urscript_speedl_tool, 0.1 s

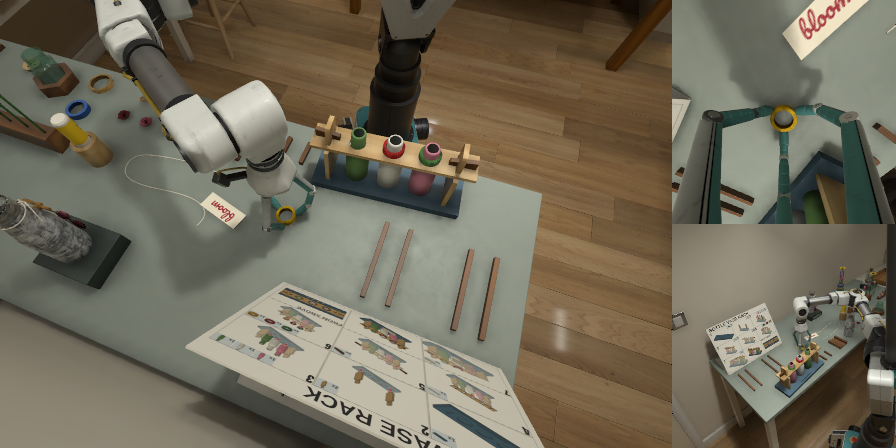R -122 643 314, -1 100 0, 28 1 96, 39, tips 0 -26 199, 22 13 199, -23 13 199. Base. Camera 656, -2 91 41, 100 2 0

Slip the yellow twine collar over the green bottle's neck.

speedl(in_tool([0.000, 0.000, 0.000, 0.00, 0.00, 0.00]), a=5)
rq_move(220)
set_thumb([0.000, 0.000, 0.000])
set_index([0.000, 0.000, 0.000])
set_middle([0.000, 0.000, 0.000])
set_base([0.000, 0.000, 0.00])
